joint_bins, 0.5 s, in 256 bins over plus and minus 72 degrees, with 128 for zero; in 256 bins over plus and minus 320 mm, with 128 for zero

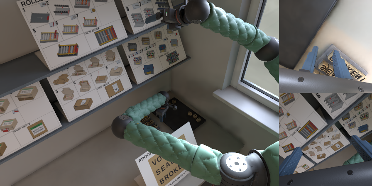R joints 115 -14 -52 80 57 -93 86, 591 439 945, 69 52 -51, 29 -84 -46, 110. L joints 85 52 -109 93 85 -68 -86, 808 368 92, 0 0 -100, -78 63 0, 33. Torso joints 870. Base. Camera -372 644 1442, 74 -8 -67, -15 -99 -5

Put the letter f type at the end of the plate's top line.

128 128 128 128 128 128 128 255 127 103 129 116 130 128 49 76 128 128 128 128
